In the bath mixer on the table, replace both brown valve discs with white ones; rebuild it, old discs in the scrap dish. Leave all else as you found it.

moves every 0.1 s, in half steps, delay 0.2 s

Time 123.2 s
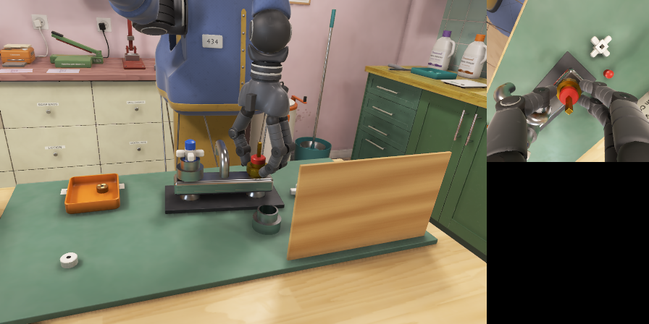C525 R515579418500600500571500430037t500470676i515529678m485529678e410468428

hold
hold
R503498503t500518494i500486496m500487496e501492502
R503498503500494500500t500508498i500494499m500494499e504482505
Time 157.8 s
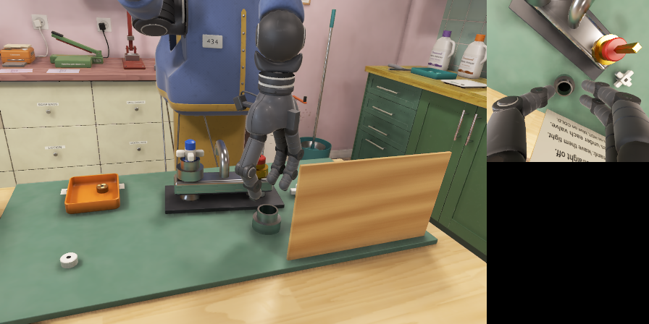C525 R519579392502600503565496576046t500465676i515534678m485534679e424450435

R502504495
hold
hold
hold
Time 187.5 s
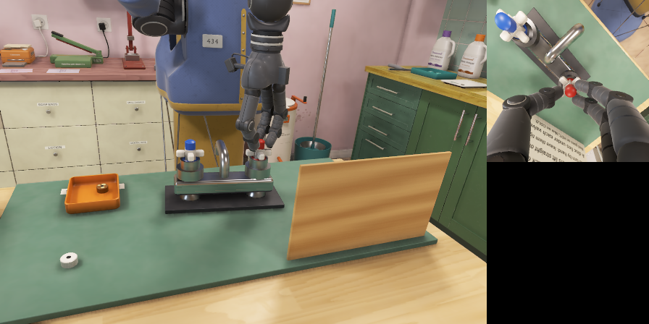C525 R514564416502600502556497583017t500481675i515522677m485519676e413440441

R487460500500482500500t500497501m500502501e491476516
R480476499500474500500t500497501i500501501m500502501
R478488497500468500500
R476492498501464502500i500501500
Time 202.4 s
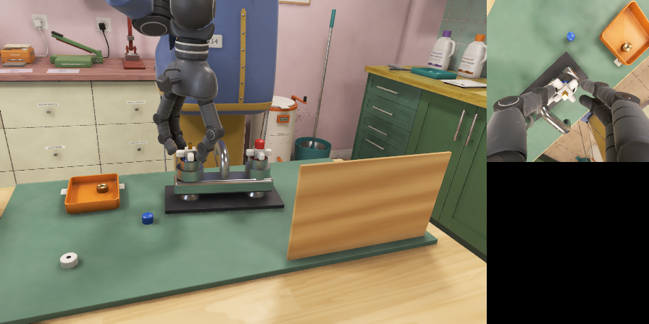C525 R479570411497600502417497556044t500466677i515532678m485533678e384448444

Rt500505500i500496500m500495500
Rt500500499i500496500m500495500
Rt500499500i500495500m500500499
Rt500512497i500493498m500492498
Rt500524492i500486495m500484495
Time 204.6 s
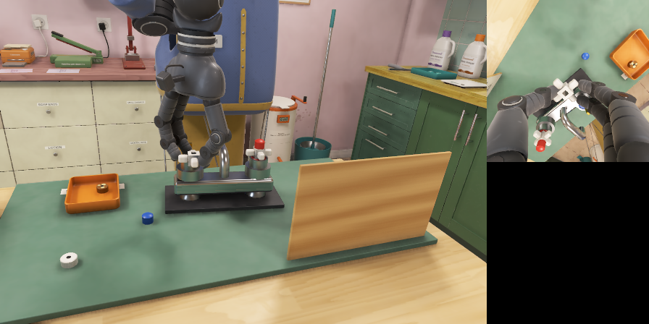C525 R483567392497600503417496556033t500472676i515527678m485527678e394448441

R511586460
R507572474
R503554490
R502532499
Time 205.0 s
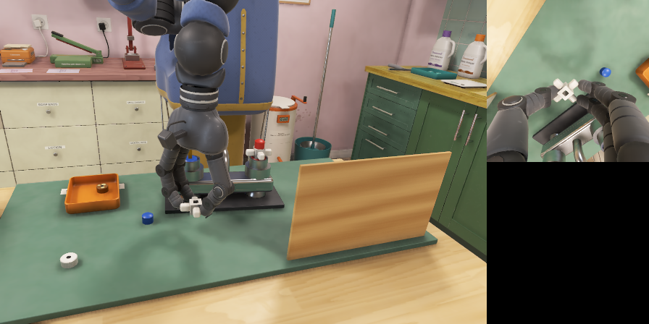C525 R486586382497600503417496556032t500472676i515527678m485527678e402459433

R501518504t500527489i500479493m500478493e506514494
R501508504t500522492i500483495m500482495
Rt500521493i500484495m500483495
hold
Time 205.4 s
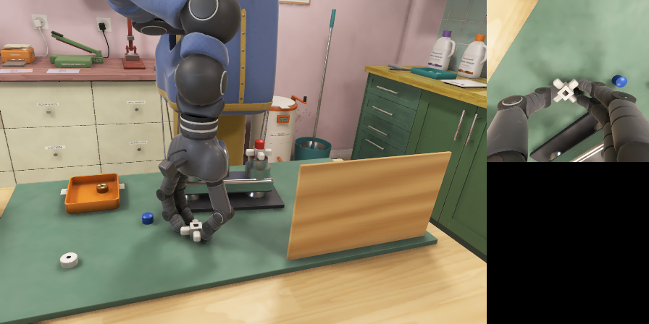C525 R486595380497600502417496556032t500472676i515527678m485527678e403464431

Rt500524491i500481494m500480493
Rt500525490i500480493
Rt500521492i500483494m500482494
Rt500514496i500489497m500488497
R501498502t500505499i500496499m500496499
Rt500499500i500501500m500501500
R503496501t500498500i500502500m500502500
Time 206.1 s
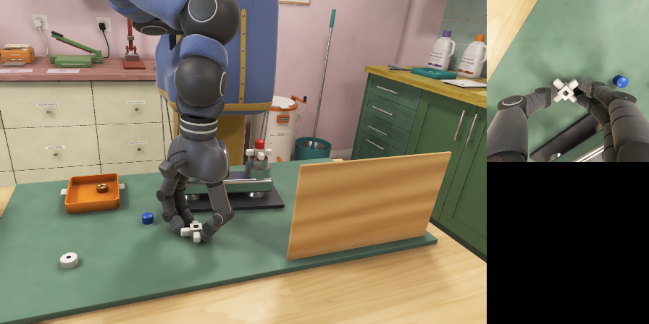C525 R486595380498600502417497556033t500472676i515528678m485528678e403464431

Rt500497500i500502500m500502500
Rt500497500i500503500m500503500
R501494504t500497500
R501484504
R501470502t500498500i500501500
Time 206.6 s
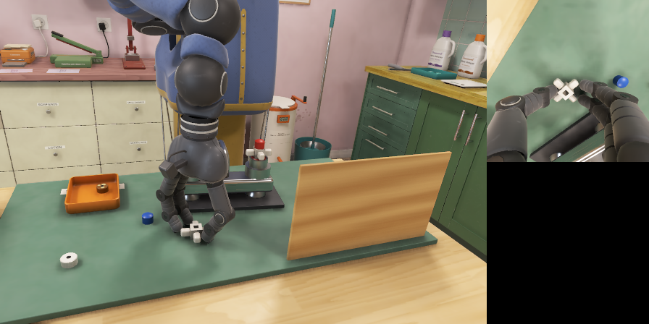C525 R486595380497600502417497556041t500468676i515531678m485532678e403464431

R499448504i500501500
R499426509t500499500
R498412524
R495408540e482448528
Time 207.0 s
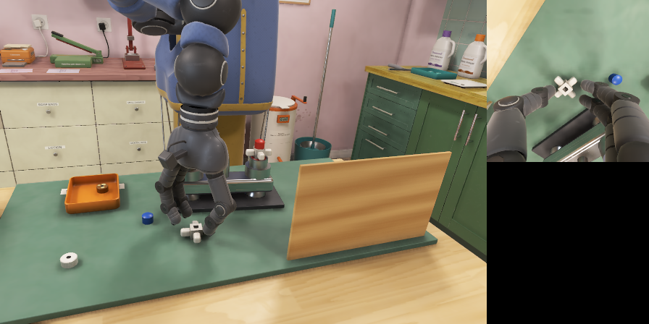C525 R486587380497600502417497556044t500466676i515533678m485533678e401458434

R490410555
R491414563
R488424572
R488436577
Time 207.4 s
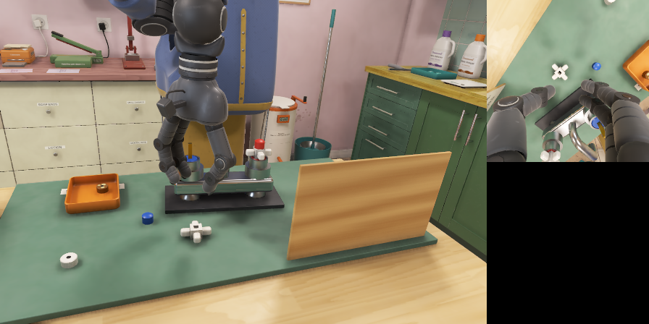C525 R484571387498600501417497556045t500466676i515533678m485533678e397449439

R487460575
R490486565e475492513
R493518550e488504502
R498538535
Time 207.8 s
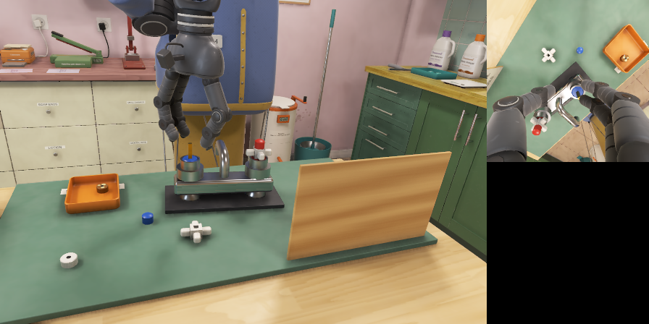C525 R481557404498600501417498556045t500466676i515533678m485533678e386442446

R499542520
R499530509
R499514504
hold
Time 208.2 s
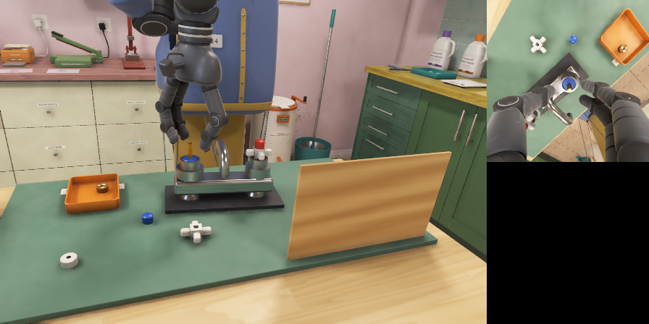C525 R480564410497600502417497556045t500466676i515533678m485533678e385444445

hold
hold
hold
R503506501
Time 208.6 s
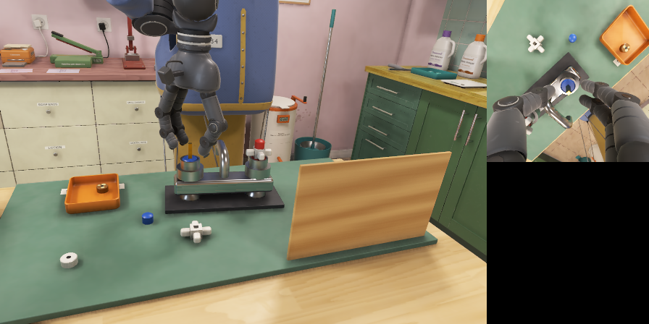C525 R480566410497600502417497556045t500466676i515533678m485533678e385446445

R503516503
R501526504
R501530502
R501526502
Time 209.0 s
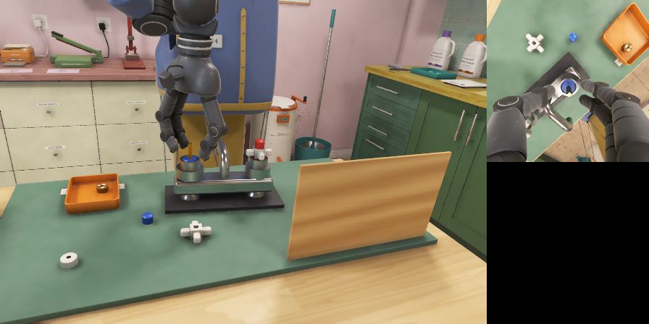C525 R480569410497600502417497556045t500466676i515533678m485533678e385447444

R501516504
R501506504
hold
hold
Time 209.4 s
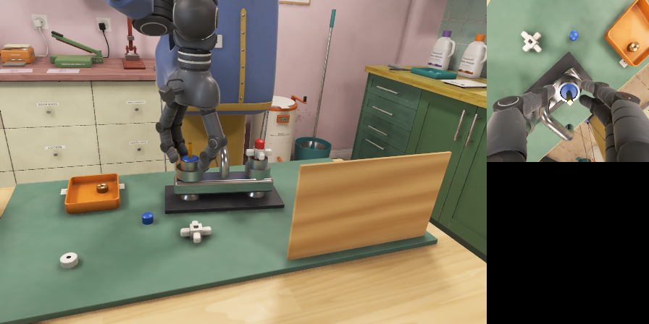C525 R480574410497600502417497556045t500466676i515533678m485533678e386450442

Rt500504500i500496500m500495500
Rt500505500i500495500m500494500
Ri500495500m500494500
Rt500505500i500495500m500494500
Rt500505500i500495500m500494500
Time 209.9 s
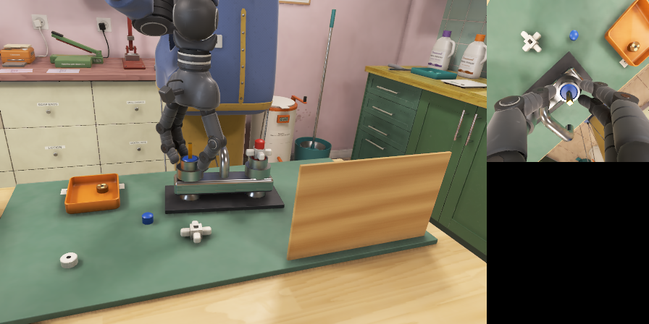C525 R480574410497600502417497556039t500469676i515530678m485529678e386450442

Rt500499500i500495500m500499499
Rt500503499i500498499m500497498
Rt500508498i500495498m500493498
Rt500512497i500494498m500491498
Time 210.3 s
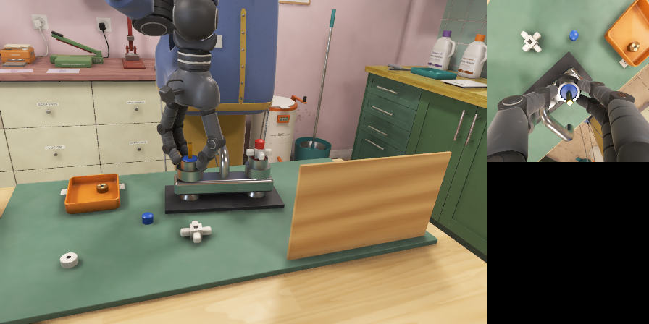C525 R480574410497600502417497556033t500470677i515526679m485526678e386450442

Rt500509497i500495498m500493498
R501494504
R501484502
R501470502
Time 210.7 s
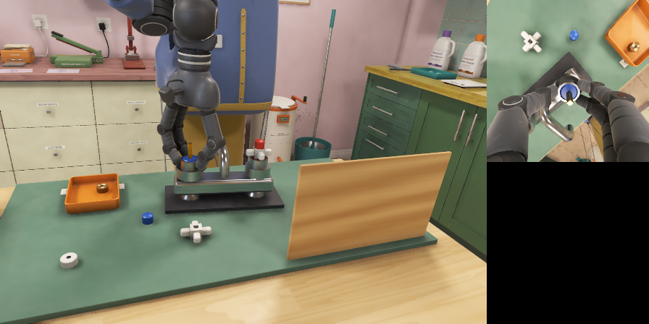C525 R480574410497600502417497556031t500472676i515526678m485525678e386450442

R503448503e499474515
R503432503e501464521
R506422500t500509497i500494498m500492498
R509422497
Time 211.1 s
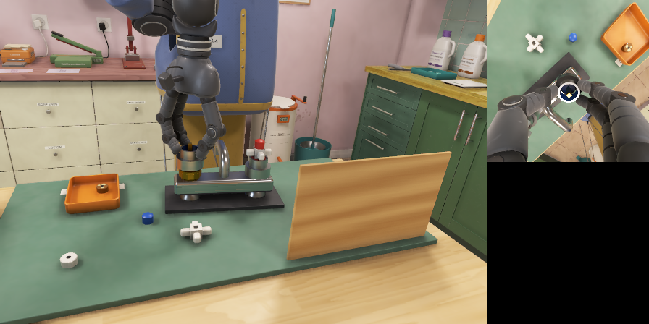C525 R480567410497600502417497556031t500472676i515526678m485525678e385447444

R520440486
R533466475t500510497i500493498
R550498461i500492498m500491497
R562526454t500511497e573514467
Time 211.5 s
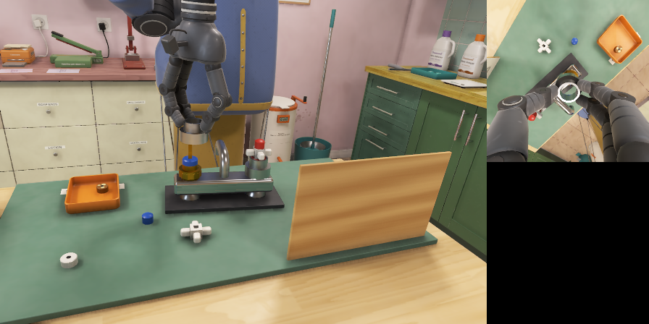C525 R483553408498600502417497556031t500472676i515526677m485525678e387440448

R565552451m500490497
R563564451
R556576456
R552580462
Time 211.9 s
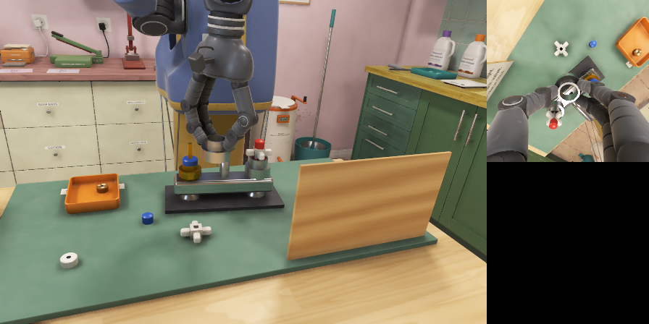C525 R495560397497600503417496556030t500472676i515526677m485525678e401442442

R546586468e557556464
R539586473
R524572483
R511554494
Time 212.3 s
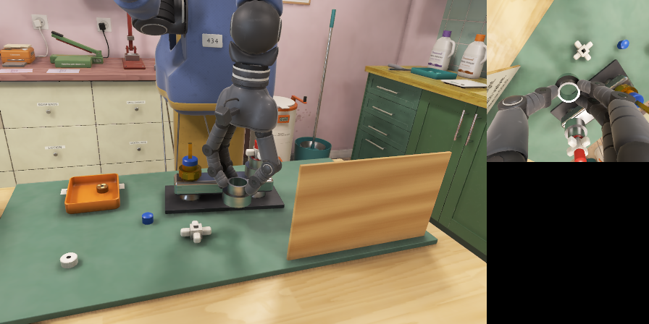C525 R507580388497600503417496556030t500472676i515526677m485525678e418455432

R503534501
R501520504
R501510504
R501502502
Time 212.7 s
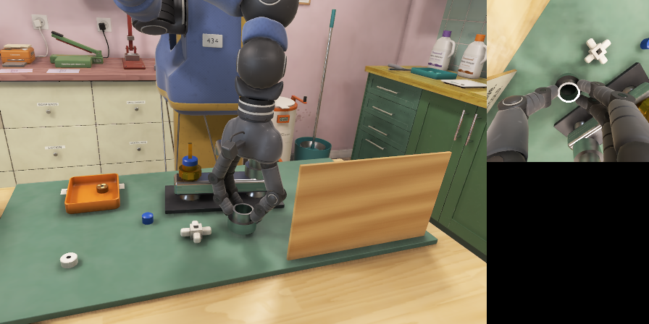C525 R508589387497600502417496556030t500472676i515526677m485525678e419460430

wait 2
Rt500506498i500496499m500495499
Rt500499500i500499500m500499500
Rt500498500i500502500m500501500
Rt500498500i500503500m500503500
Rt500497500i500504500m500504500
Rt500495500i500506500m500507500
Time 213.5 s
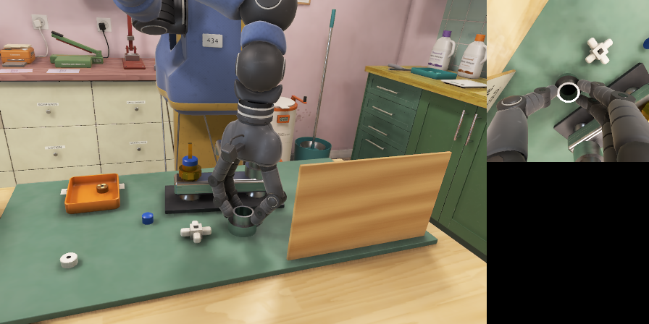C525 R508589387497600502417497556033t500470676i515526678m485526678e419461430

Rt500496500
hold
hold
hold
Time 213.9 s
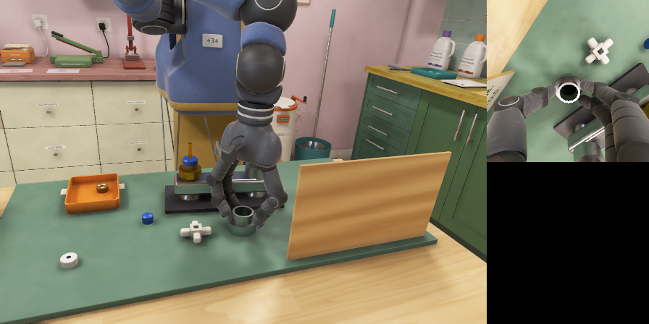C525 R508590387497600502417497556044t500466676i515532678m485532678e419461430

R501490502
R501478502
R499458504t500497500i500503500m500503500
R495436510500502500500
R483422519500506500500e476458522
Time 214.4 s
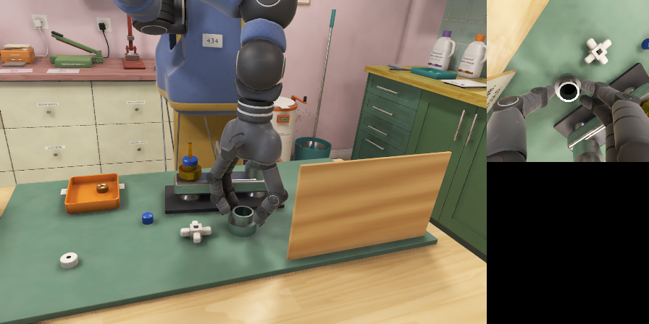C525 R508587387497600502417497556046t500465676i515533678m485534678e418459431

R467414531500514500500
R450418544499520498500
R440426552499520498500
R433440556500520500500
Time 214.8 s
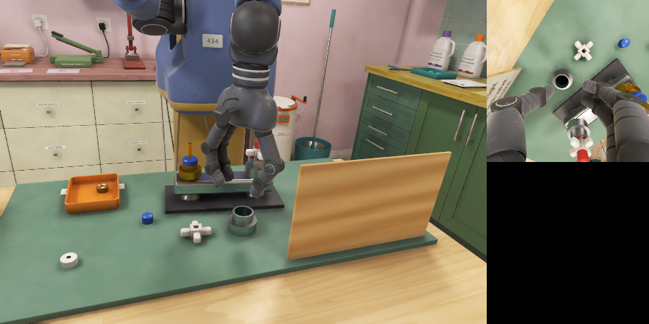C525 R503571392498600501421498562051t500462676i515536678m485536678e407449437

R433452561500520500500e418480532
R436474557500520500500e421492529
R444500550500516500500e432508518
R457528539502512499500e451524505
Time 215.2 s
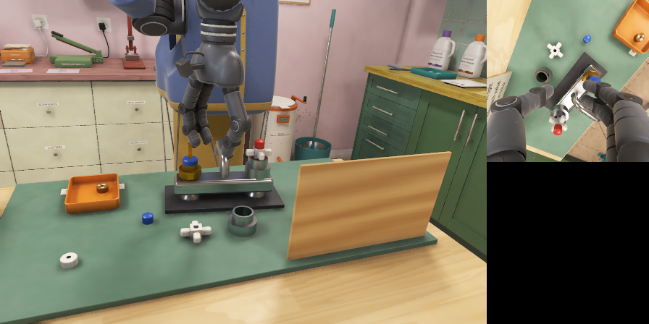C525 R488559403500600500431500573051t500462676i515536678m485536678e389445444

R474550527502510499500
R487554516501508502500
R496540508501504502500
R502522506
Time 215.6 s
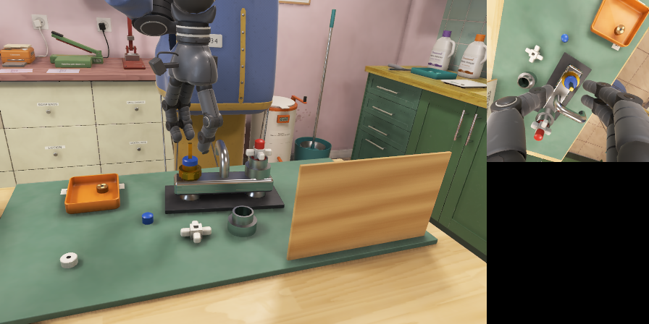C525 R480567410500600500438500578051t500462676i515536678m485536678e381450444

R501506504
hold
hold
hold
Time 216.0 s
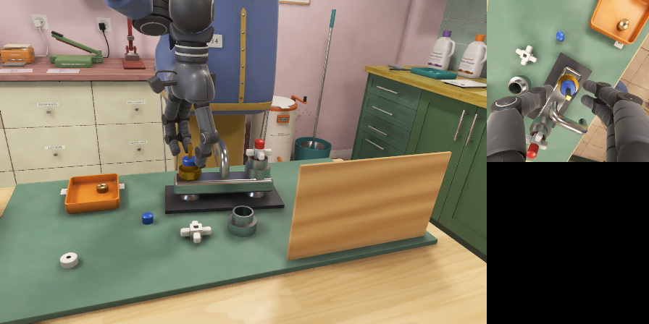C525 R480571410500600500439500579051t500462676i515536678m485536678e382452443

hold
R501506502
R499516503
R499526503
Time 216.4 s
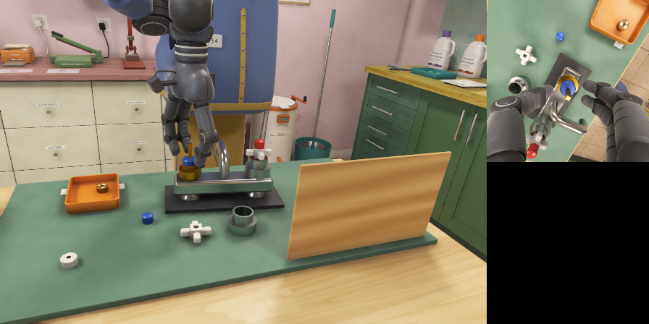C525 R480572410500600500439500579051t500462676i515536678m485536678e382452443

R501530502
R501526502
R501518502e501510496
R501508504
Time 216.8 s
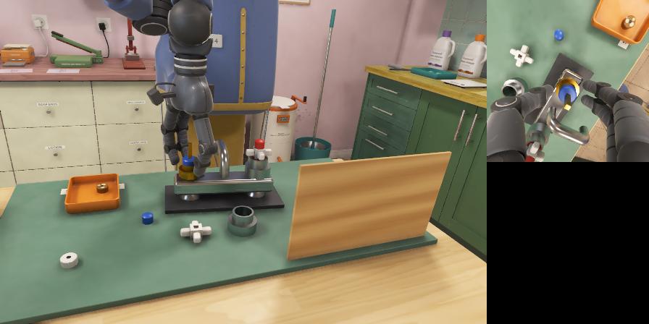C525 R479578410500600500439500579051t500462676i515536678m485536678e382456441

hold
hold
Rt500504500i500496500m500496500
Rt500505500m500495500
Ri500496500m500495500
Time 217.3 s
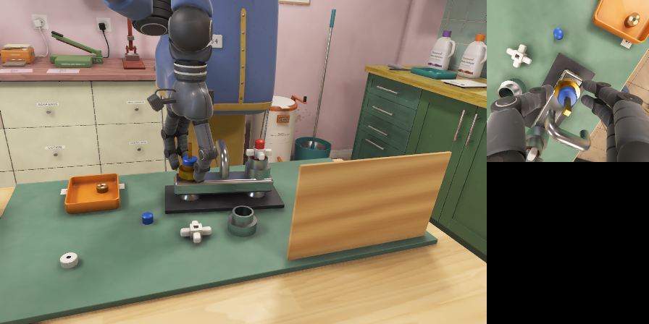C525 R479579410500600500439500579051t500462676i515536678m485536678e382456441

Rt500499500i500496500m500495500
Ri500496500m500495500
Ri500496500m500495500
Ri500496500m500499500
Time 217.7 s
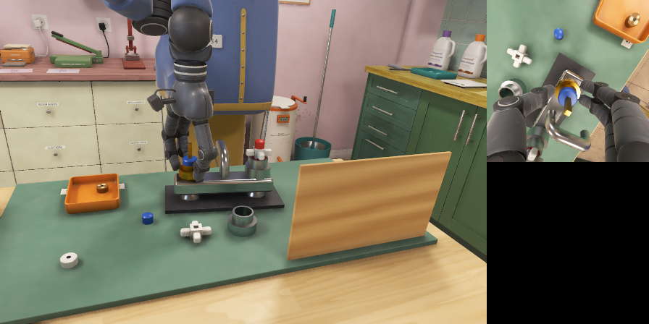C525 R479579410500600500439500579043t500465677i515531678m485530678e382456441

Ri500496501
Ri500501500m500499499
Rt500508498i500496498m500493498
Rt500515496i500490496m500487496
Rt500520494i500485495m500483495
R501496502500494500500i500486496
R501496502500460500500
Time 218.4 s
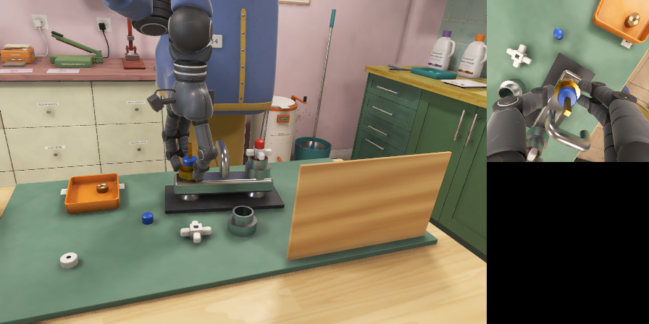C525 R479579410500600500439500579039t500466676i515527677m485528678e382456441

R501496502500422500500e501490504
R503496501500402500500i500486496
R503496501500396500500e508480505
R501496502500396500500
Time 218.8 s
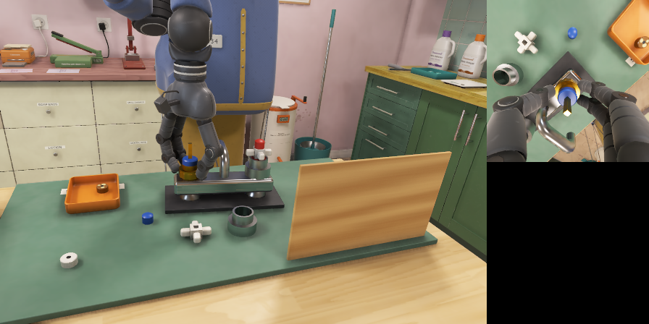C525 R479579410500600500414500552038t500467676i515527677m485527678e382455441

R501496504500398500500e509480507
R501496504500400500500
R501496504500398500500
R501496504500398500500e509482507
